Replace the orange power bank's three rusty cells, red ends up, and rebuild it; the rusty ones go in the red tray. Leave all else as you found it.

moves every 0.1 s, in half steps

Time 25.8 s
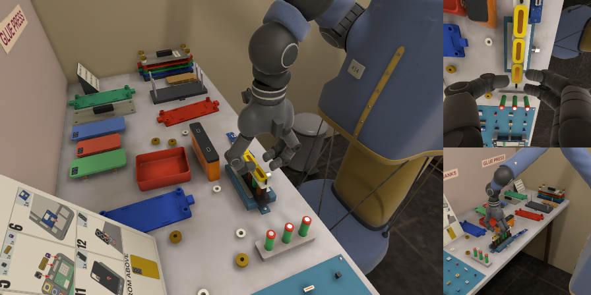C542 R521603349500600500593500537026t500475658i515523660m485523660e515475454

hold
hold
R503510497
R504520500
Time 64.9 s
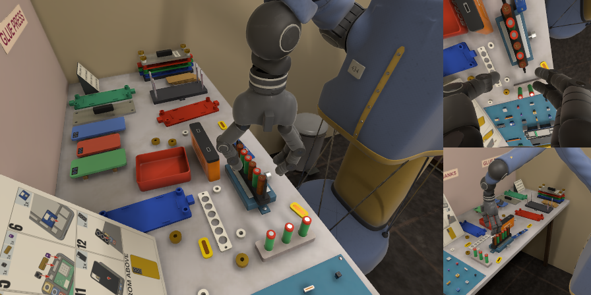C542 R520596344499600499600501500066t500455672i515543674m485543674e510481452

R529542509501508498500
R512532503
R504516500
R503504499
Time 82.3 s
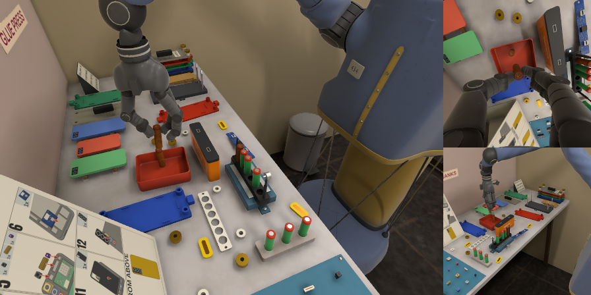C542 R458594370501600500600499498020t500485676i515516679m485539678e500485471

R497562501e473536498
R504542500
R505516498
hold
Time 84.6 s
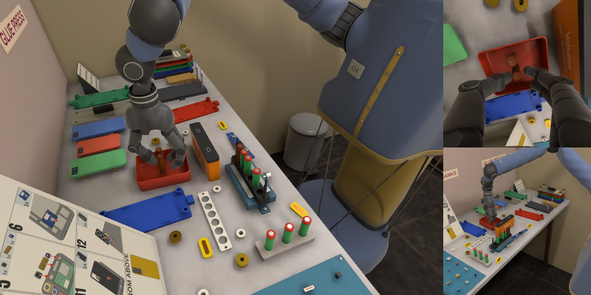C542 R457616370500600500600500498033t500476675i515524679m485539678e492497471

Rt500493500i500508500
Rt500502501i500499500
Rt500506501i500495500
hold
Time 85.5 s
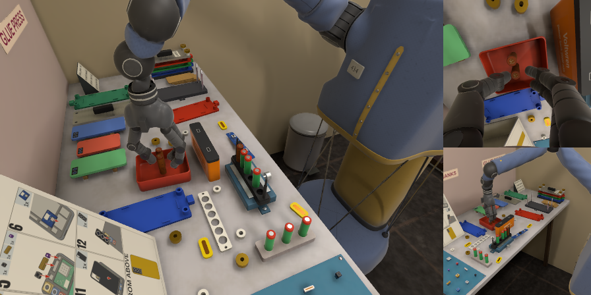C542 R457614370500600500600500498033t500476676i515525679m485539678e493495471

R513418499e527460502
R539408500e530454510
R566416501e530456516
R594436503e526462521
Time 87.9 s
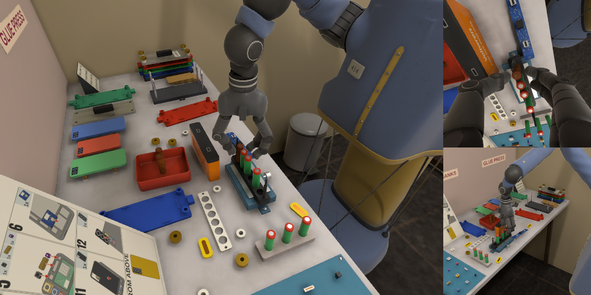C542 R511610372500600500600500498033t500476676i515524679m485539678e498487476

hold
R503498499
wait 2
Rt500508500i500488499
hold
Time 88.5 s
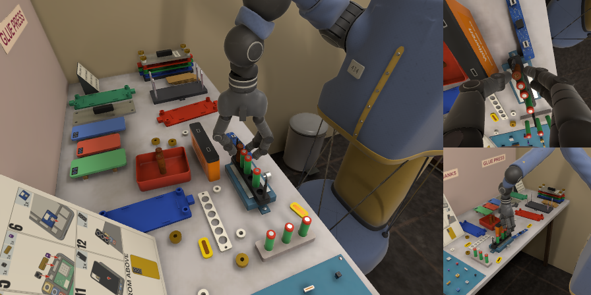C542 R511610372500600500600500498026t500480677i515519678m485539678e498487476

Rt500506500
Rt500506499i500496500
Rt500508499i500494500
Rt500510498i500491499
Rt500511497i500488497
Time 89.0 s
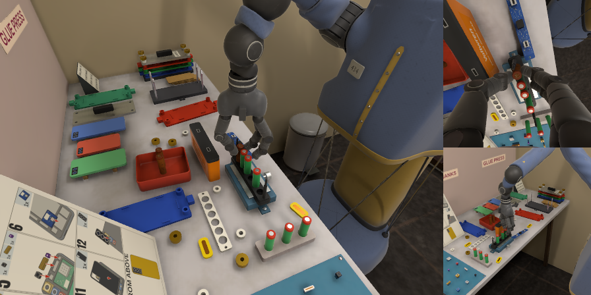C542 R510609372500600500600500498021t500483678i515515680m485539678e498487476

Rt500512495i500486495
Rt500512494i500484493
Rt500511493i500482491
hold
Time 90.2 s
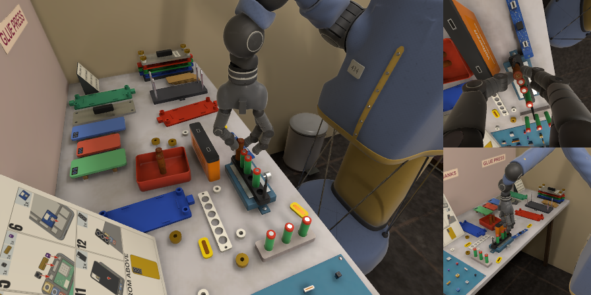C542 R510605372500600500600500498020t500484675i515515679m485539678e499485477

hold
hold
hold
R503484499
R503466499
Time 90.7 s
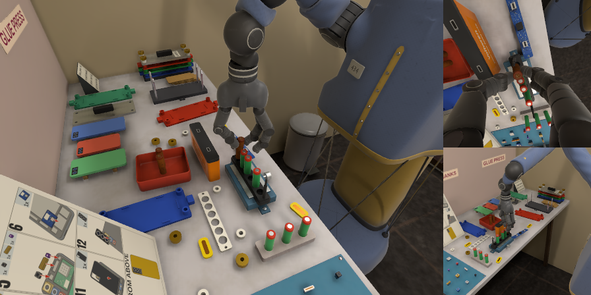C542 R510603372500600500600500498020t500484675i515515679m485539678e500484478

R503440499
R501422498
R484416496e532464513
R462424491e530468506
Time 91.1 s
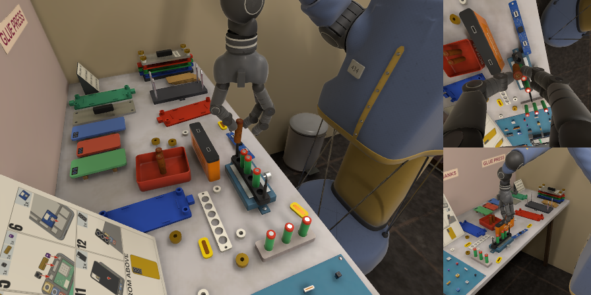C542 R508588372500600500600500498020t500484675i515515679m485539678e505477481

R431446485e517482494
R404464481e507496481
R390482479e499506471
R386492478e495512464
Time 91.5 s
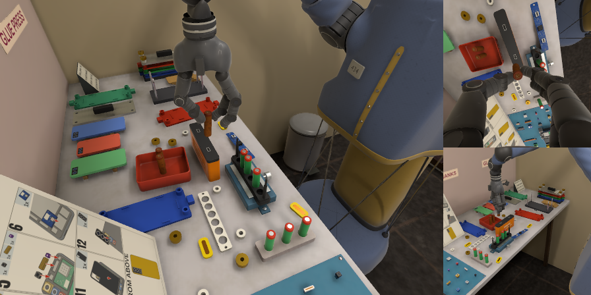C542 R488581368501600500600499498020t500484675i515515679m485539678e508475478

R388504479e491518458
R388518479e486528454
R402540482e477538454
R416562484e468548461
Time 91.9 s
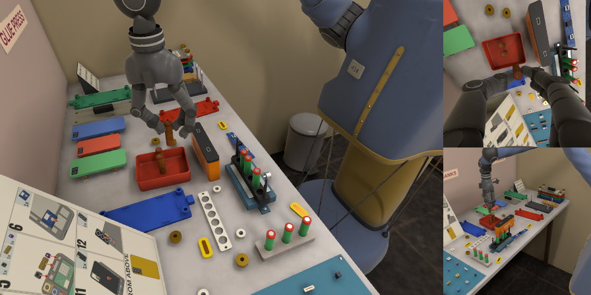C542 R465587364501600500600499498020t500484675i515515679m485539678e505480469

R446580489e463552474
R474584494e464550488
R496566499
R504542500
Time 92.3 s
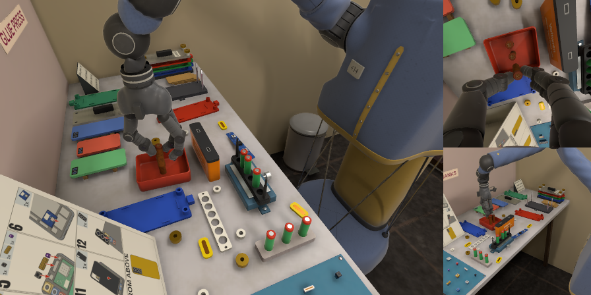C542 R460602363500600500600500498020t500484675i515515679m485539678e499489466

R504518500
hold
hold
hold
R503506497
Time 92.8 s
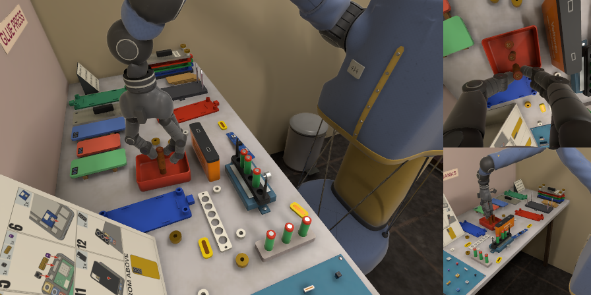C542 R460604363500600500600500498020t500484675i515515679m485539678e498490466

R503516497
R503530499
R503540499
R504540500
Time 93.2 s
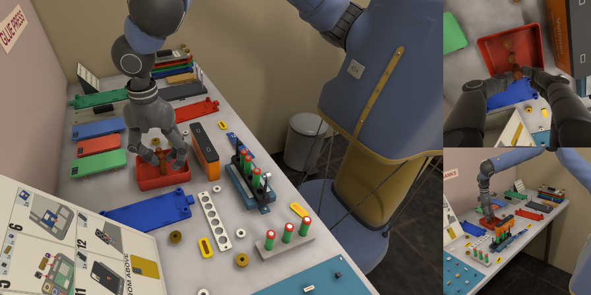C542 R460611363500600500600500498020t500484675i515515679m485539678e495493465

R504530500
R503518499
R503514499
hold
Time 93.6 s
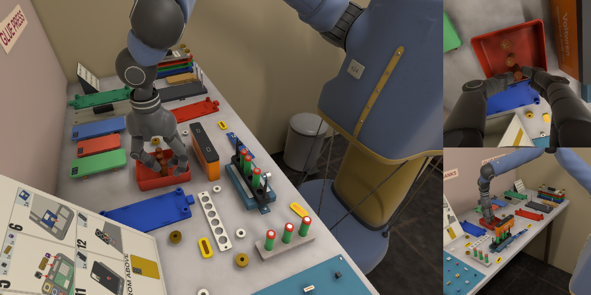C542 R460616363500600500600500498020t500484675i515515679m485539678e493497465

hold
hold
Rt500492500i500509500
Rt500487500i500514500
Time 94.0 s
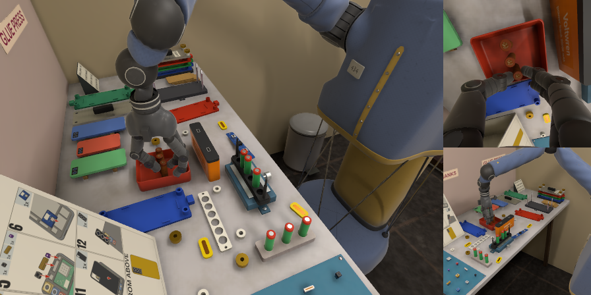C542 R460616363500600500600500498025t500481675i515518678m485539678e493497465

Rt500484499i500514499
R503498499t500494500i500509500
Rt500502501i500499500
Rt500506501
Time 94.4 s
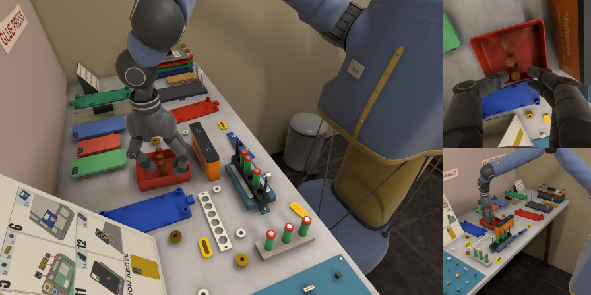C542 R460616363500600500600500498038t500472676i515528678m485539678e493497465

Rt500505501i500496500
hold
hold
R503484499
R503470499
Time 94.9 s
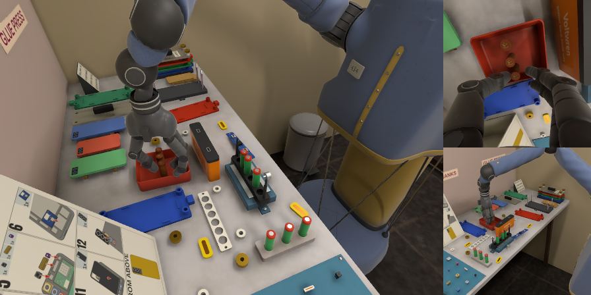C542 R460615363500600500600500498033t500476676i515525678m485539678e493496465

R505444498e519474497
R510426496500502500500e526464495
R530412484500506500500e532460491
R552416473500512500500e532464485
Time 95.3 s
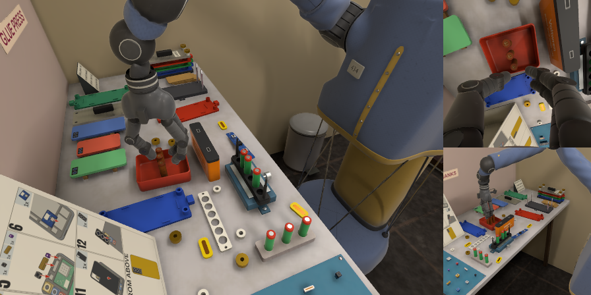C542 R462602362500600500600500496033t500476676i515525678m485539678e499489466

R574436461502518501500
R590456452500520500500
R598478449500520500500
R601490448501522498500
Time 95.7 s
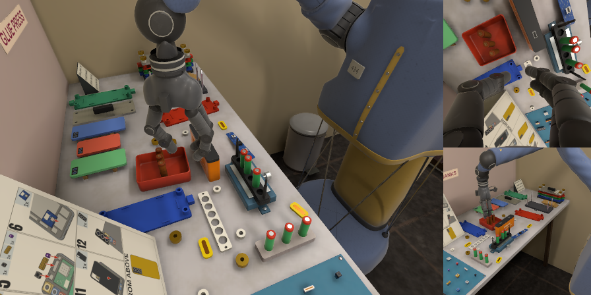C542 R479592353499600499599501483033t500476676i515525678m485539678e504484461

R603496447501522498500
R603498447501522498500e515504452
R603498447500522500500
R603498447500522500500e530492447
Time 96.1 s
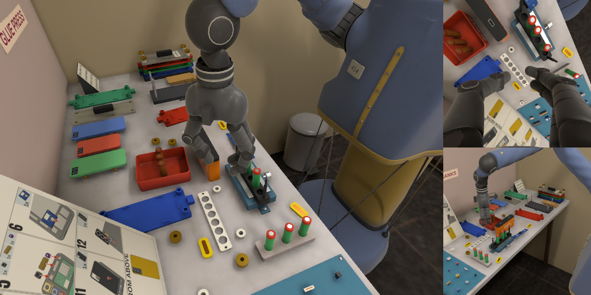C542 R500592342499600500594501467033t500476676i515525678m485539678e507485452

R601498446500522500500e539484447
R601498446501520498500e537492446
R601500448499520497500e523508447
R599506447498522499500
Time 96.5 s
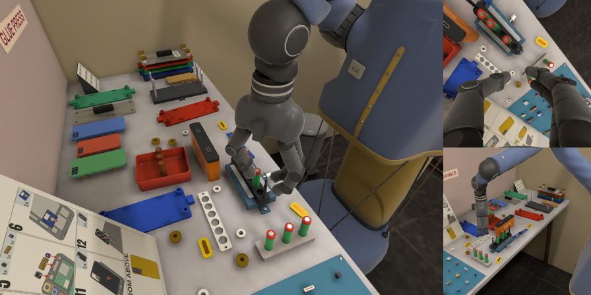C542 R521592332500600501588501453033t500476676i515525678m485539678e515482441

R598522449498522499500
R592538453500520500500
R570554466500520500500
R546560477500518500500e490544460
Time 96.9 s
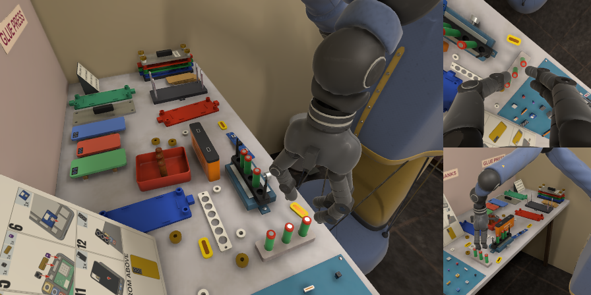C542 R539599322499600500580501440033t500476676i515525678m485539678e517488428

R522554489499514497500e486536477
R508536497498508499500e487526488
R504516501498504499500
hold
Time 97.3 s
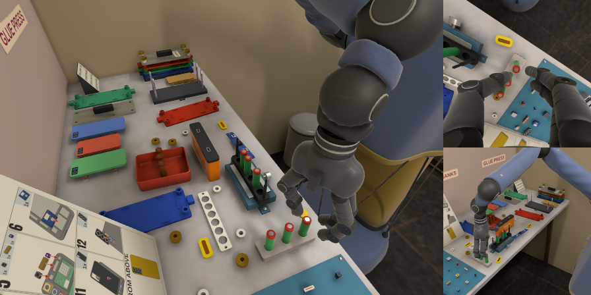C542 R542608321500600500575500434033t500476676i515525678m485539678e515494425

hold
hold
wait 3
R501498503
hold
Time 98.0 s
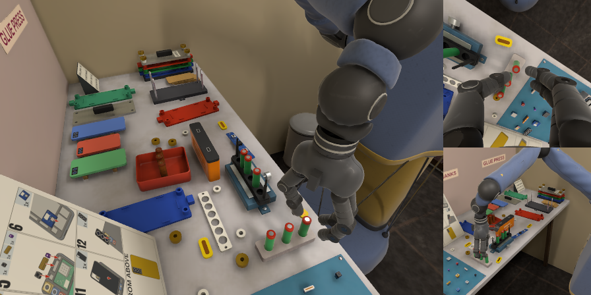C542 R542608321500600500575500434033t500476676i515525678m485539678e515494426

hold
hold
R502508501
R502518501
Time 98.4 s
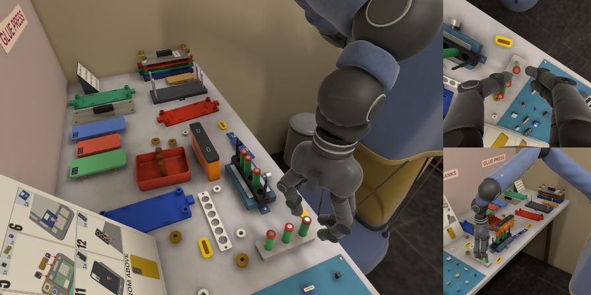C542 R542609321500600500575500434033t500476676i515525678m485539678e515494426

R502530501
R502534501
R502532501
R502522501
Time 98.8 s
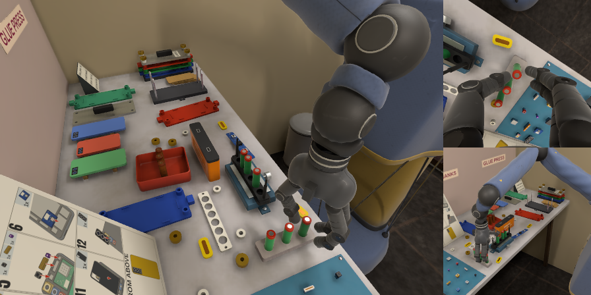C542 R541616321500600500575500434033t500476676i515525678m485539678e512498424

R502512501
hold
hold
hold
Rt500508500i500488500
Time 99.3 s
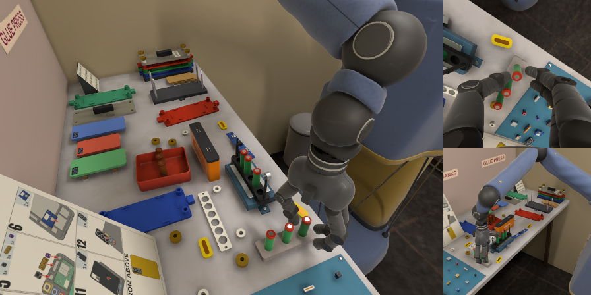C542 R541617321500600500575500434032t500477676i515524678m485539678e512500424

hold
hold
Rt500503500i500494499
Rt500504500i500491498
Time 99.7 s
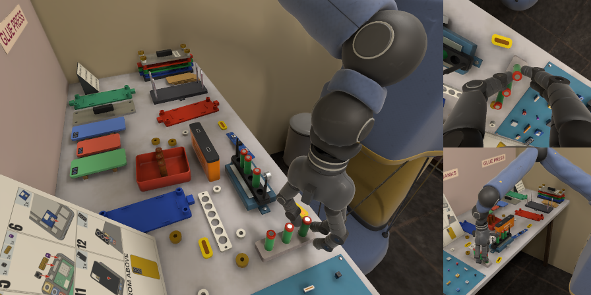C542 R541617321500600500575500434023t500482677i515516679m485539678e512500424

Rt500506499i500488497
Rt500508498i500485496
Rt500509497i500484494
Rt500510496i500482493
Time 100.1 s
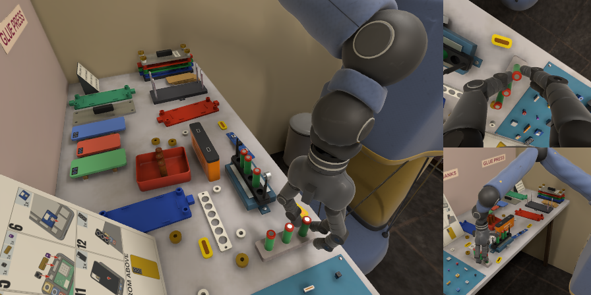C542 R541617321500600500575500434021t500482678i515514680m485539678e512500424

Rt500512495i500481491
hold
hold
R502488501t500502499i500498498
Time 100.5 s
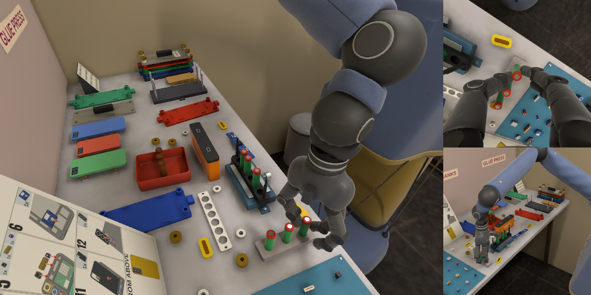C542 R541617321500600500575500434021t500483677i515514679m485539678e512500424

R502474501i500496497
R502456501t500504498i500494496e515474506
R503442499t500505497i500491496
R503424499t500507497i500488496
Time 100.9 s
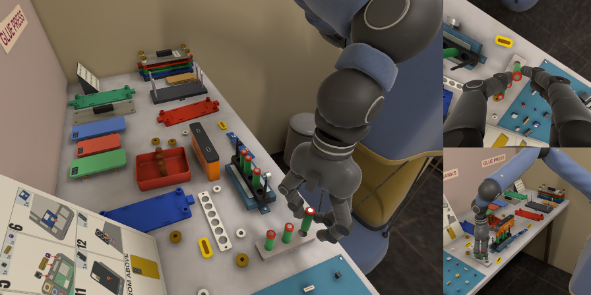C542 R542607321500600500575500434022t500483676i515515678m485539678e514495426

R502418501t500508497i500486496
R499418504500492500500
R497426507502484501500e527456517
R490434515502474501500e524454525
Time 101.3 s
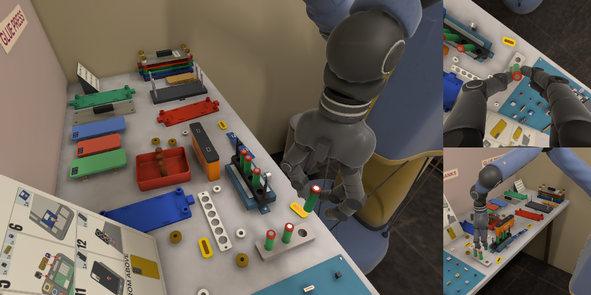C542 R541591322500600500580500440021t500483676i515515679m485539678e519486430

R481442525500468500500e516458535
R470456537500464500500e504466545
R464470546500462500500e496472548
R461482549500464500500e489478549
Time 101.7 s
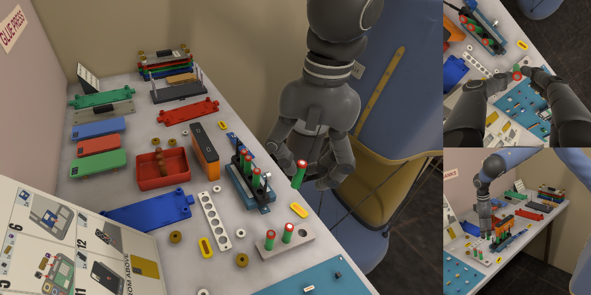C542 R534583330500600500593500463021t500483676i515515679m485539678e521478439

R460492551500464500500e486484550
R460500551502464501500
R458508552502464501500
R465520544500468500500
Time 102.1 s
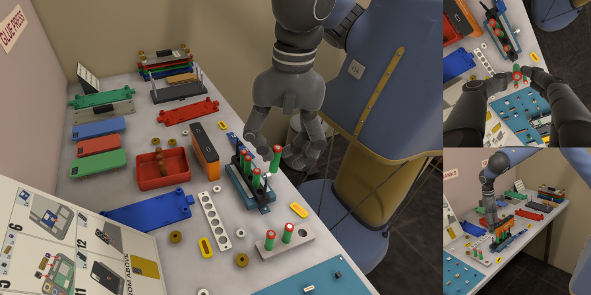C542 R525584340500600500599500488021t500483676i515515679m485539678e518474449

R470536537500474500500
R482552523502484501500
R495562507e476528490
R503566497e476532484
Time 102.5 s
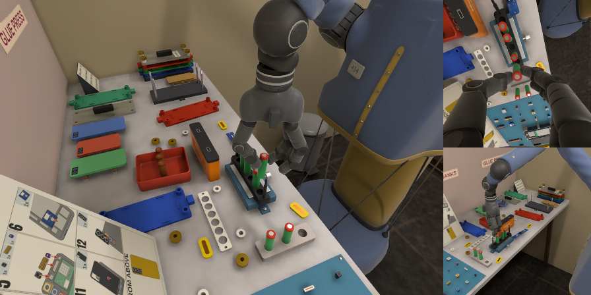C542 R521596345500600500600500498021t500483676i515515679m485539678e513478453

R504564500e476534486
R504550501500500500500e478530489
R502534501e484520491
R503516499
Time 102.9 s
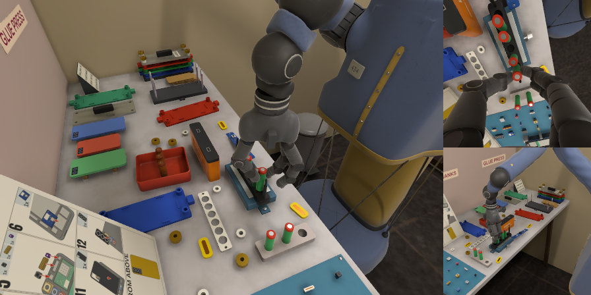C542 R521606345500600500600500498021t500483676i515515679m485539678e509483450

hold
hold
hold
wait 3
R503498497
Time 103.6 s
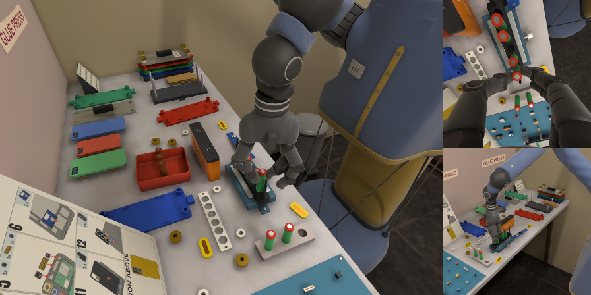C542 R522606345500600500600500498021t500483676i515515679m485539678e509484450

hold
hold
hold
R503502499501500496500
R503506499502500494500
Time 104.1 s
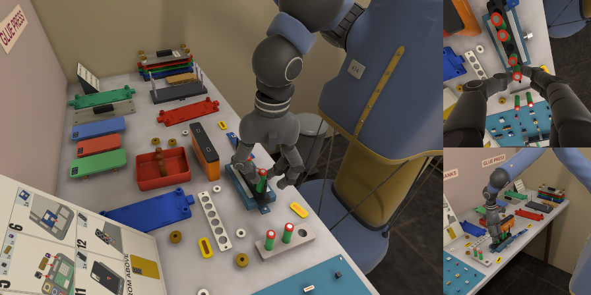C542 R522606344501600501600499498021t500483676i515515679m485539678e508484449

R501510498502500494500
R503508499
R503506499
R504506500
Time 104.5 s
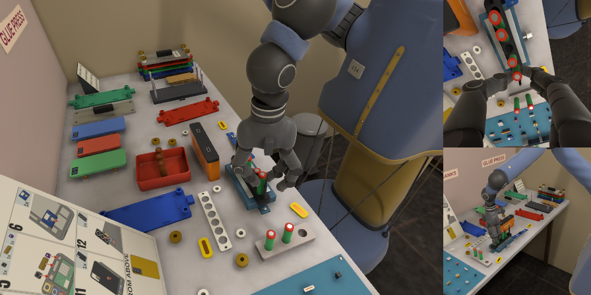C542 R522608344504600502600496498021t500483676i515515679m485539678e507486449

hold
hold
hold
R503502499
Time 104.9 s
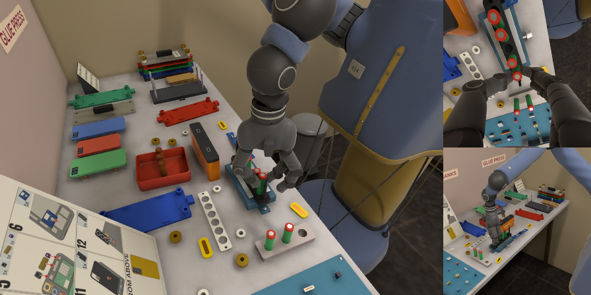C542 R522609344504600502600497498021t500483676i515515679m485539678e507487449

R503506499
R503508499
R503508497
hold
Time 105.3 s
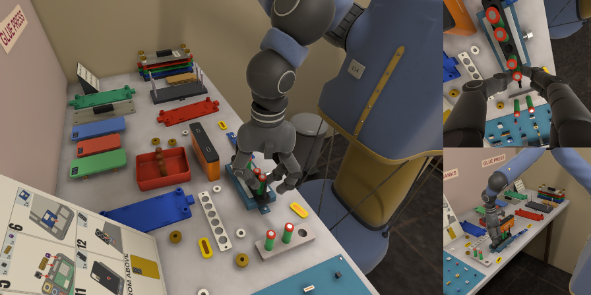C542 R522611344504600502600496498021t500483676i515515679m485539678e506488448

R503500499
Rt500502500i500496498
Rt500504500i500495497
Rt500495500i500506499
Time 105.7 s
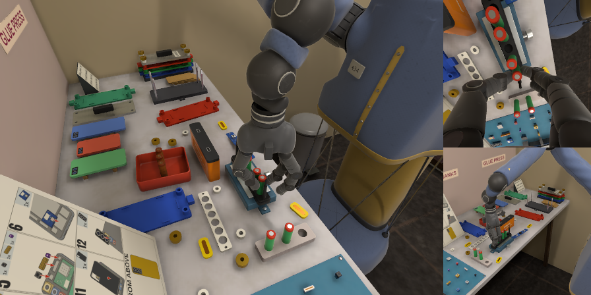C542 R522611344503600502600497498022t500482677i515515679m485539678e506488448

Rt500490499i500513499
Rt500486498i500515499
Rt500494499i500508500
Rt500501500i500500501
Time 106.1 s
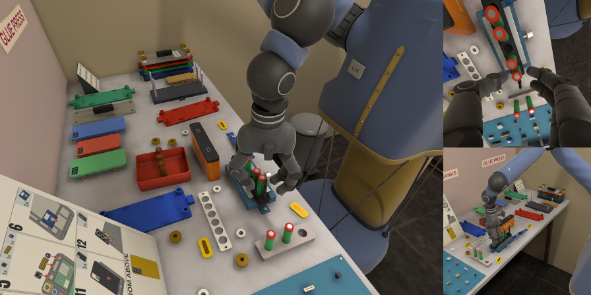C542 R522611344504600502600497498041t500470676i515528677m485539678e506488448

Rt500505501i500496501
Rt500504501
hold
hold
hold
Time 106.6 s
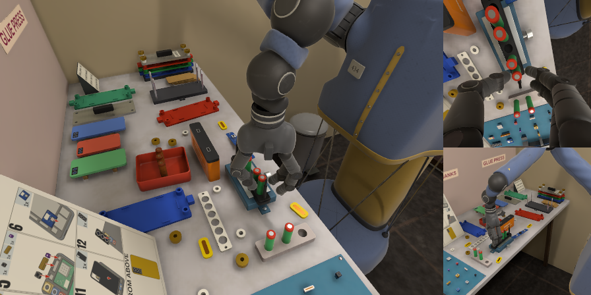C542 R522611344504600502600496498034t500475677i515525678m485539678e506488448

R503486499
R503470499
R503448499
R503434499e527466509
